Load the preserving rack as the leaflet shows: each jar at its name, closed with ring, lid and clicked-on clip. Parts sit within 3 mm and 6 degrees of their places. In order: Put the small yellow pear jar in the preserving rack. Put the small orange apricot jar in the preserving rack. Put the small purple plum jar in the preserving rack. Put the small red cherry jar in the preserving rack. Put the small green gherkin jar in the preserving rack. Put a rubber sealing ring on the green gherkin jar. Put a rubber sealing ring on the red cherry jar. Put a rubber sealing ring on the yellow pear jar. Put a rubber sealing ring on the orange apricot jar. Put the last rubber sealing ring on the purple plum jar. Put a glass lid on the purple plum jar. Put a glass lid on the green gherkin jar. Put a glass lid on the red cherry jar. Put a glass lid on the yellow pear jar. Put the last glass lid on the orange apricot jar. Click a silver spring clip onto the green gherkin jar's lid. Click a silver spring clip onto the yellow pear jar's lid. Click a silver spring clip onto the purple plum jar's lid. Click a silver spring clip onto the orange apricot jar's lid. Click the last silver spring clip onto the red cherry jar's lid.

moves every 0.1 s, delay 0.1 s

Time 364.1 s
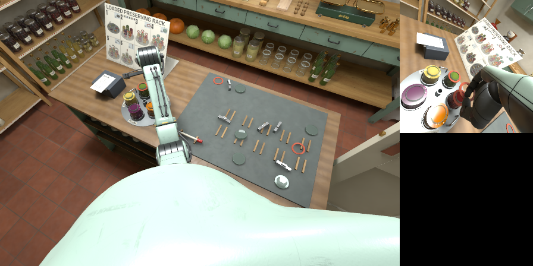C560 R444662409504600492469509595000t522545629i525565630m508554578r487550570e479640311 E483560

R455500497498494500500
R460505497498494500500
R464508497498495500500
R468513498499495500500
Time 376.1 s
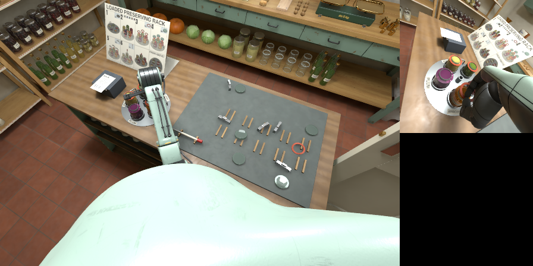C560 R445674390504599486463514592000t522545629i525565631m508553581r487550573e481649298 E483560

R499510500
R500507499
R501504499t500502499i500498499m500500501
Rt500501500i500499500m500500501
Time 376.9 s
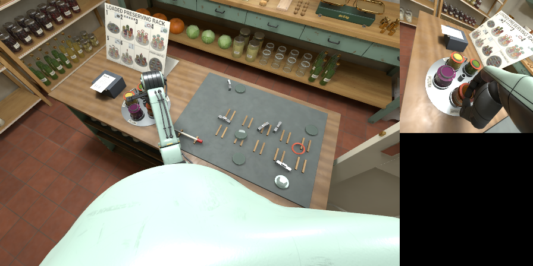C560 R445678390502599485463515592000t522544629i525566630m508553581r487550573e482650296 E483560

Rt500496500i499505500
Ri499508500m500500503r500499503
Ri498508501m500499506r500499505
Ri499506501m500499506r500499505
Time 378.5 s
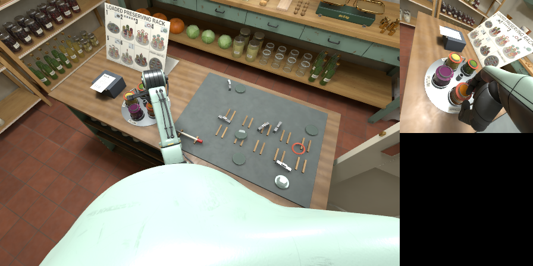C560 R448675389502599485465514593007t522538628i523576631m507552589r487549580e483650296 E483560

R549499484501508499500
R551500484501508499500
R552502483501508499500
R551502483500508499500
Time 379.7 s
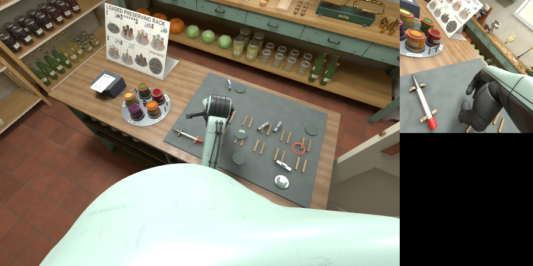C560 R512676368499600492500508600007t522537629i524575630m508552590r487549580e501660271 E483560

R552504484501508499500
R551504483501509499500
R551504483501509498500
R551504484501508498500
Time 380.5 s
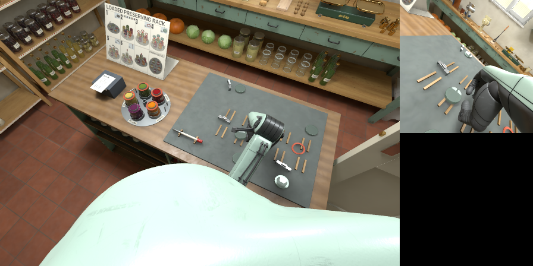C560 R557679354498600496524504597007t522537629i524575630m508552590r487549580e509661265 E483560

R550503484501508499500
R551502484501509499500
R551501484501509498500
R551501483501508498500
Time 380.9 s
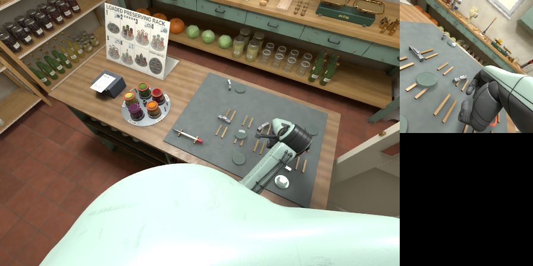C560 R580680347499600499536502593007t522537629i524575630m508552590r487549580e516659266 E483560

R551501484501508499500
R549501484501508499500
R544502486501507498500
R536504489501506498500
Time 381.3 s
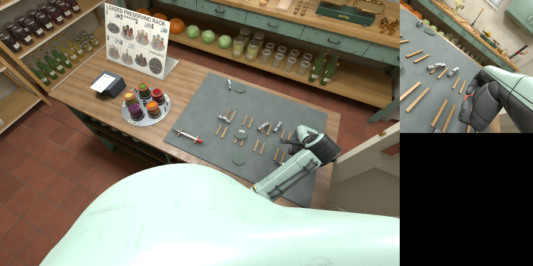C560 R602681340499600500547500588007t522537629i524575630m508552590r487549580e526657267 E483560

R524509493501505499500
R512511496
R504507499500501499500
hold
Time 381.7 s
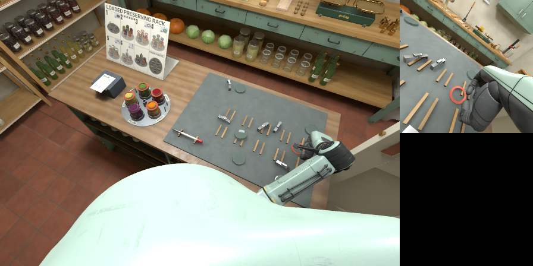C560 R613684336500600502553498585007t522537629i524575630m508552590r487549580e530655267 E483560

hold
hold
R498508502t500502500i500498500
R496516504t500501500m500500499r500500499
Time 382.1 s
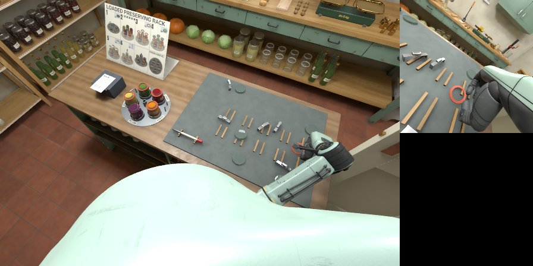C560 R614685336501600502554498584007t522537629i524575630m508552590r487549580e530655267 E483560

R495521504i500499500m500501500
R495522504i500499500
R497519503t501502499i501497499m500500498r500500498
R499512501t500499500i500499500m500500501r500500501
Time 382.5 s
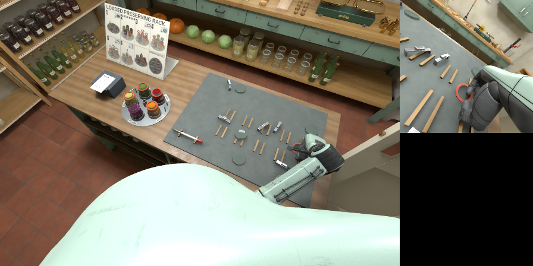C560 R612693338501600501554498584006t522538629i524574630m508552589r487549579e527656266 E483560

R499506500t500502499i500498499m500500499r500500499
Rt500500501i499502501m500500501r500500501
hold
Rt500500501i500500501m500500501
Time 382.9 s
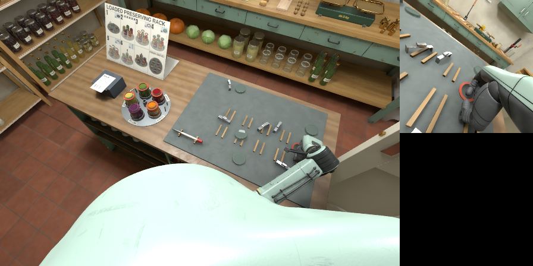C560 R612696338501600502554498584004t522539628i524572630m508552589r487549579e527657266 E483560

Rt500504500i500496501r500500501
R501502499t500505500
Rt500505500i501495500
Rt500504500i501495500
Rt500503500i501495500
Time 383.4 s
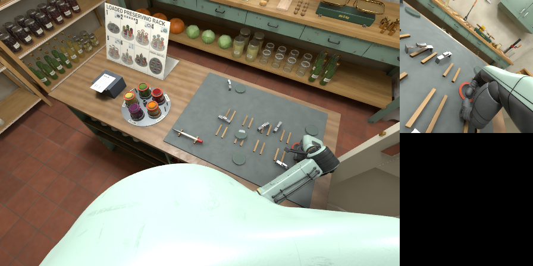C560 R612696338502600502553497585000t522544629i524570631m508552589r487549580e527657266 E483560

Rt500503500i500495500
Rt500504500i500495500
Rt500501499i500498499
Rt501503497i501496497m500500497r500500497
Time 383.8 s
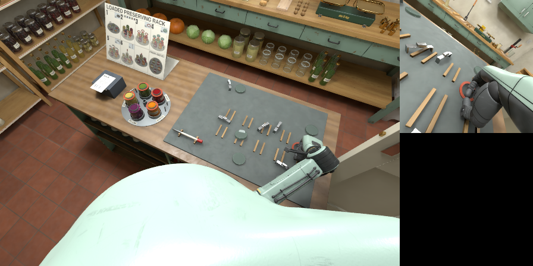C560 R612696338501600502553497585000t522546629i525566632m508552589r487549580e527657266 E483560

Rm500500496r500500496
Rt500505498i500495498
Rt500505498m500500496r500500497
Rm500500496r500500497
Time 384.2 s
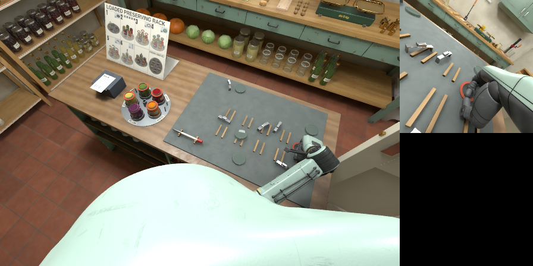C560 R612696338501600502553497585000t523545629i525566631m508552586r487549576e527657266 E483560

Rr500500497
R501501498m500500496r500500497
R500496498m500500496r500501497
R498491499
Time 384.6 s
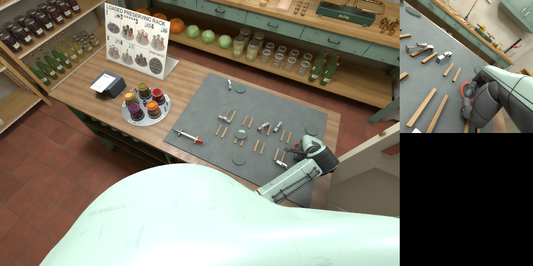C560 R612696338501600502553498585000t522545629i525566631m508552581r487549573e527657266 E483560

R487489503499498500500t500504498i501496498m500501498r500501498
R472490508499495500500t500503498i501497498m500501501r500501500
R459493511498494501500m500500502r500500501
R451496513498493501500m500500503r500500502
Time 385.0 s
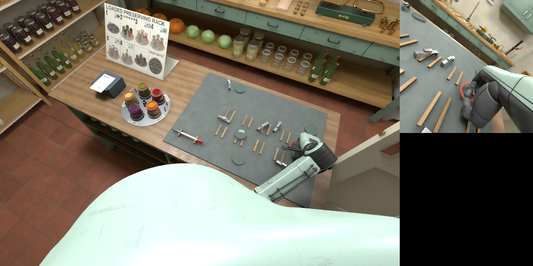C560 R605692340501600501550498586000t522545629i525566632m508553578r487550570e524658266 E483560

R448497514498492501500
R448497514498491502500t500504498i500496498
R447495514498491502500
R447494513498492501500t500505498m500500499r500500499
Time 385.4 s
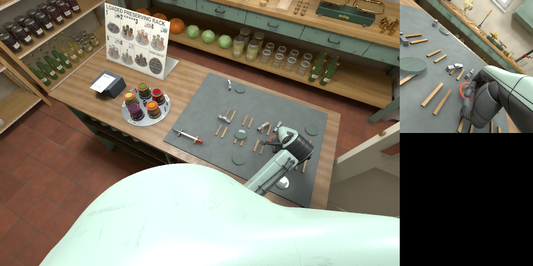C560 R583690345501600498540502592000t522545629i525566631m508553581r487550572e514660263 E483560

R447493513498492501500i501495497m500500498r500501498
R448492514498492502500
R448491514498492502500m500500498r500501498
R448490514499491502500
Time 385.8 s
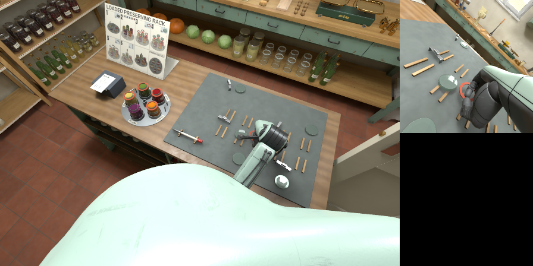C560 R560687351500600495529505596000t522545629i525566632m508553579r487551570e507661262 E483560

R448490514498491502500
R448489514498492502500
R448488514498492502500
R448488514498491502500
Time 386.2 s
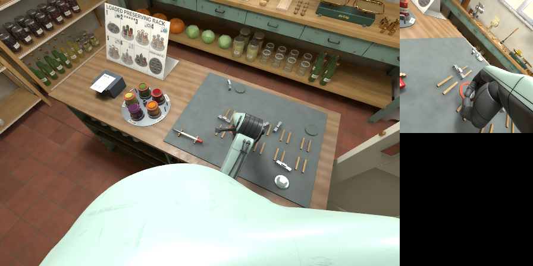C560 R537683357500600492516508598000t522545629i525566631m508553578r487551569e503662262 E483560

R448488514498491502500
R449488514498492502500
R449488514499492502500
R448488514499492502500
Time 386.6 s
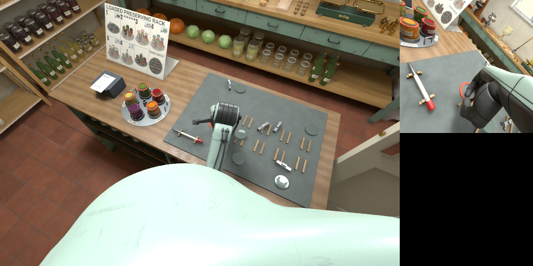C560 R515678363500599489504511599000t522545629i525566631m508553578r487551569e501661267 E483560

R448488514498491502500
R448489514498491502500
R448489515498492502500
R448490515498492501500
